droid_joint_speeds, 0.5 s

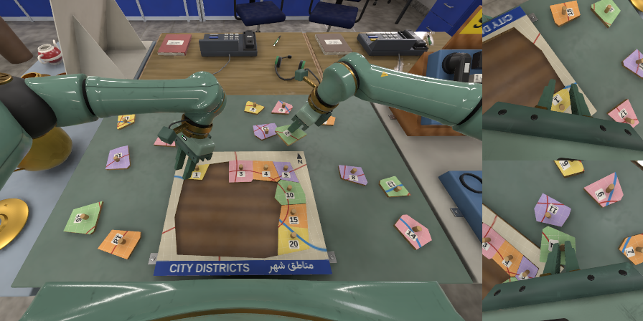R joints 88 43 -89 97 -123 75 -17, 562 -164 74, 23 26 -94, 77 -63 1, 10. L joints 92 23 -99 95 147 -136 79, 408 153 72, -36 38 -85, 73 68 0, 29. Torso joints 279. Base. Head 0 57. Camera 161 0 500, 54 0 -84, 0 -100 0

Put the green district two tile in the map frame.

[0.05, -0.47, -0.09, 0.05, 0.13, 0.05, -0.50, 1.00, -0.07, 0.62, 0.10, 0.47, -0.69, -0.13, -1.22, 0.74, -0.003, 0.000, 0.000, 0.000, 0.00, 0.00]
